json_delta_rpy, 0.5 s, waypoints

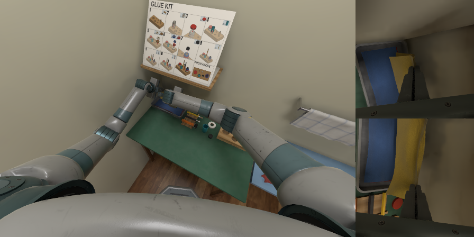R 773 44 162, 70 -21 -68, 63 -27 73, 2. L 840 202 162, 69 -23 -68, 63 -26 73, 2. Base. Head 6 54. Camera 130 9 799, 58 6 -81, 10 -100 0

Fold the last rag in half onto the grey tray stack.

{"right": {"position": {"x": 44.5, "y": 4.2, "z": -12.6}, "rotation": {"roll": 0.1, "pitch": -0.4, "yaw": 0.3}}, "left": {"position": {"x": 44.0, "y": 4.8, "z": -12.8}, "rotation": {"roll": 0.1, "pitch": -0.4, "yaw": 0.0}}, "base": {"forward": -0.8, "left": -0.4, "turn_left": 0.0}}
